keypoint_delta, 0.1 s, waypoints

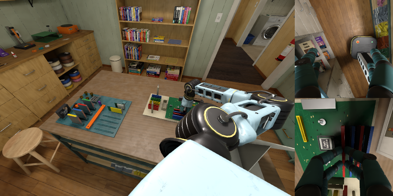R 251 598 496, 1 100 6, -27 6 -96, 0, tips 19 -9 130, 19 7 130, -19 7 130, -19 -9 130. L -409 427 -231, 0 100 0, 58 0 82, 112, tips 19 66 131, 19 -66 131, -19 -66 131, -19 66 131. Base. Head -55 44. Camera 659, 0 69 72, 100 0 0

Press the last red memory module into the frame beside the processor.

R500512501501499502499499493t500519490i500470480m500470480r500530480 L499500500502500499502500499 B500500500 E502500
